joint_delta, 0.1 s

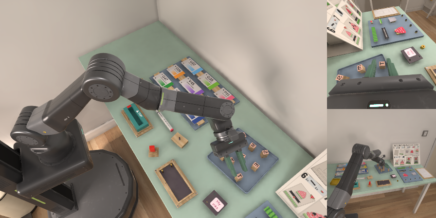R joints 28 62 46 124 -58 89, 657 -461 868, -3 -79 -62, -100 4 0, 30. Torso joints 391. Base. Camera 378 -638 1651, 17 56 -81, 90 -43 -11

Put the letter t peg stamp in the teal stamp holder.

R504514496495508507500 B500500500
